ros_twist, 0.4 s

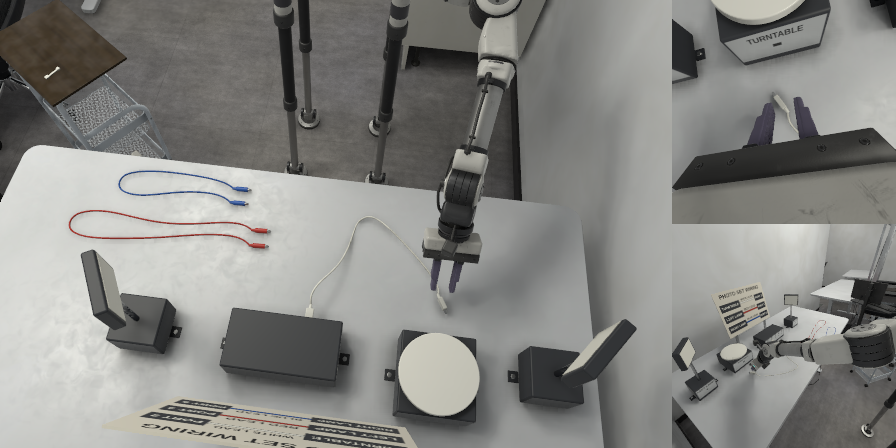R 842 312 67, 59 1 -81, 1 -100 0, 28. Base. Camera 1246 122 1089, -45 -5 -89, -13 99 1

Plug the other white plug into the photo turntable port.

twist: {linear: {x: 0.007, y: 0.024, z: -0.034}, angular: {x: -0.57, y: -0.11, z: 0.53}}
gripper: {position: 0.017}
cmd_vel: {linear: {x: 0.000, y: 0.000}, angular: {z: 0.000}}
